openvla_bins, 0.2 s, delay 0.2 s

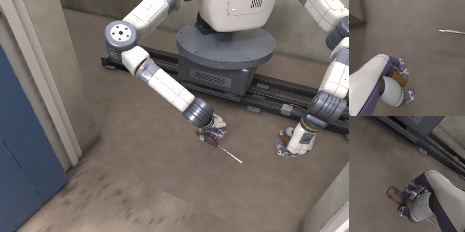R 122 77 920, -3 74 67, 65 -49 57, 20, tips 16 28 124, 20 63 126, 4 62 125, -13 60 122, -28 59 109. L 372 88 856, -12 7 99, 10 -99 8, 11, tips 14 -29 123, 22 -52 99, 3 -58 116, -12 -51 94, -20 -32 80. Base. Camera 746, 1 -74 -67

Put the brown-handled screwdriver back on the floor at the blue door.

134 131 124 130 143 151 14 127 128 128 128 128 128 128 128 128 128 128 128 128 128 128 128 128 128 128 128 128 0 128 128 128 128 128 128 128 128 128 128 128 128 128 128 128 128 128 128
